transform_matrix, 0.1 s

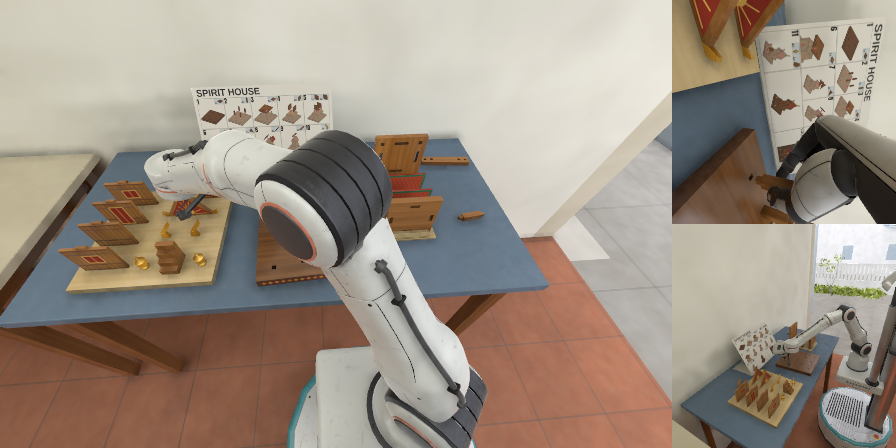R 588 278 72, 7 -74 -67, 99 14 -5, 4, tips 24 47 177, 22 82 178, 10 64 89, -14 61 79, -31 59 72. Base. Head -4 51. Camera 17 153 615, 63 -4 -78, -7 -100 0
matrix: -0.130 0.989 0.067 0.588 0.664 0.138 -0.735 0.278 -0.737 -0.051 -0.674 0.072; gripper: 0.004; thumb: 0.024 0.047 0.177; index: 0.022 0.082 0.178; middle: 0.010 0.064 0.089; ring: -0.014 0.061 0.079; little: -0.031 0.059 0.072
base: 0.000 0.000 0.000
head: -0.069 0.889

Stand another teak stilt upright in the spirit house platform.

matrix: -0.130 0.989 0.067 0.588 0.664 0.137 -0.735 0.279 -0.736 -0.051 -0.675 0.068; gripper: 0.000; thumb: 0.024 0.057 0.174; index: 0.023 0.072 0.175; ring: -0.014 0.062 0.079; little: -0.030 0.059 0.072
